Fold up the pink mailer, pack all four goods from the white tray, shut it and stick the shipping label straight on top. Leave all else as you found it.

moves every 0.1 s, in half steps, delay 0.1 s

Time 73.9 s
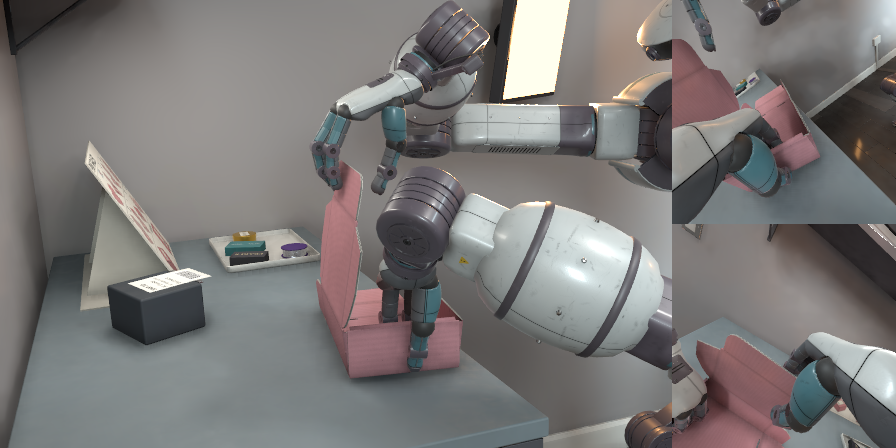C513 R507546519480598496405479479045t521525653i529590655m506591655e543541635 L520601483499600503522503402008t522452651i529425654m505423654e622588431

L500500504492500497500t500495499i500507498
L500500502494500497500t500495499i500506498m500503499
L500500502496500500500t500495498i500505498m500502499
Lt500494498m500503499
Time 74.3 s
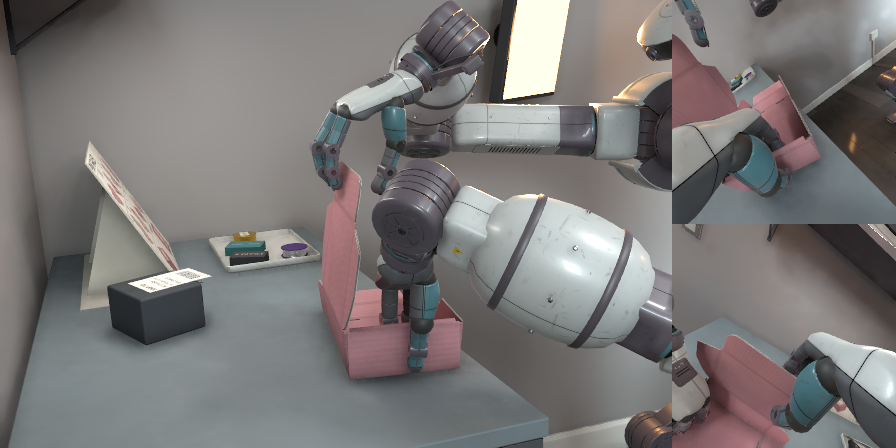C513 R507546519480598496405479479045t521525653i529590655m506591655e543541635 L520601484501600498521497402010t521455652i530426654m506423653e621587431

L500500500
hold
Lt501489497i500508498m500504499
L500500498504500500500t502480493i500514495m500508497
L500498496510500501500t503474490i499517493m500510496
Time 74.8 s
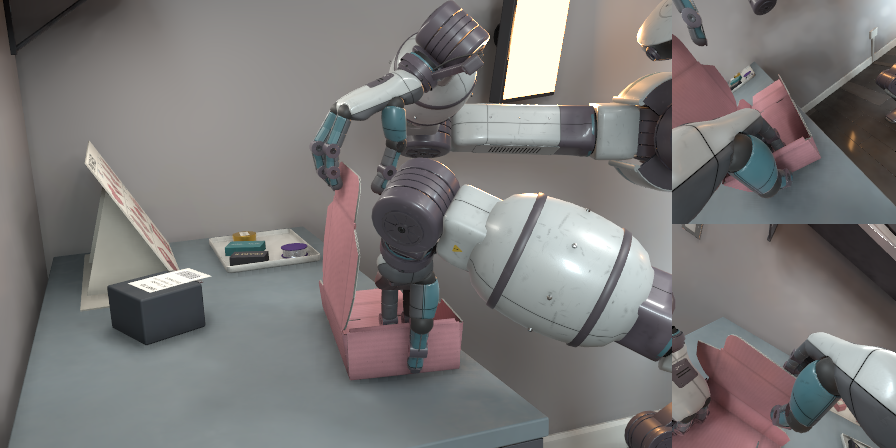C513 R507546519480598496405479479045t521525653i529590655m506591655e543541635 L520601484501600497521497402010t521455652i530426654m506423653e621587431

L500498496512500503500i499516493
L500498496512498503500i499516493
L500500496510498503500
L502500496510500503500
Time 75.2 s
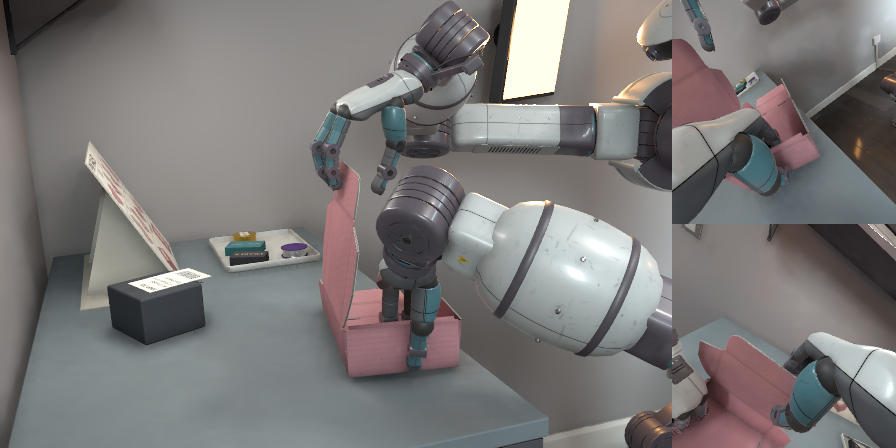C513 R507546519480598496405479479045t521525653i529590655m506591655e543541635 L520601483499600504522504403004t521451651i529428653m506425653e623588431

L502500496512500503500
L501498494512500501500
L501498494512500501500
L500500496510500503500
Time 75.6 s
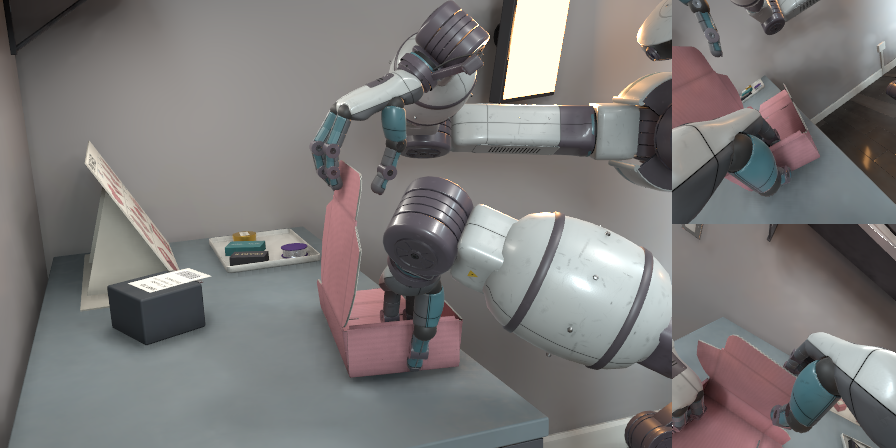C513 R507546519480598496405479479045t521525653i529590655m506591655e543541635 L520601483497599511522511403004t521450651i529428653m506425653e625590430

L500500500502500500500
L500500502494500497500e496488498
L499498506490500497500
L500500504490500499500
